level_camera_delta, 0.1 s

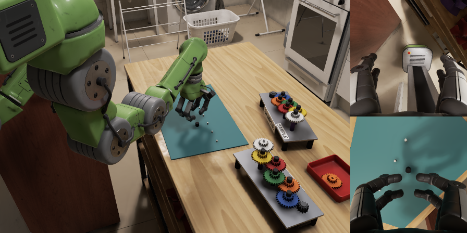R 40 718 945, 0 100 0, -68 0 -73, 25, tips 18 -19 130, 18 21 130, -18 18 130, -18 -18 130. L -366 656 902, 0 100 0, 90 0 -44, 126, tips 18 74 147, 18 -74 147, -18 -74 147, -18 74 147. Base. Camera 762, -2 61 79, 100 4 0

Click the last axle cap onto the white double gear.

R500509500500500500497t500500500i500498500m500501501r500500500 L500500500 B500500500
